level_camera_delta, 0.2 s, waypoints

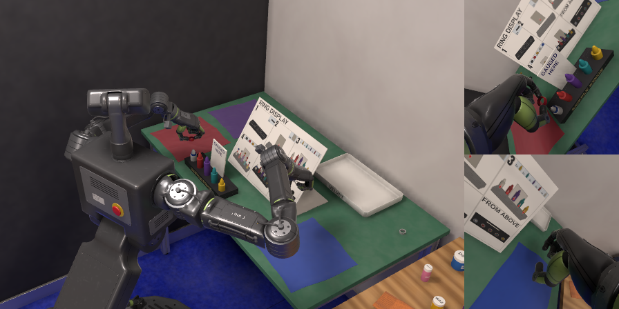R 229 1163 1370, 8 100 -5, 84 -4 53, 17, tips 17 25 106, 17 69 107, 6 43 74, -10 40 66, -21 40 59. L -152 1200 1736, 2 99 15, -98 5 -19, 8, tips 18 -30 106, 18 -63 107, 6 -44 64, -10 -41 58, -21 -41 53. Base. Camera 1347, 0 59 81, 100 -1 0

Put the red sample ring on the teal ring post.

R500500500500500500501t499500500i500500500m500500500r500501499l500500500 L516500465500496499496t500499499i500504498m500500501r500501501l501501501 B500500500
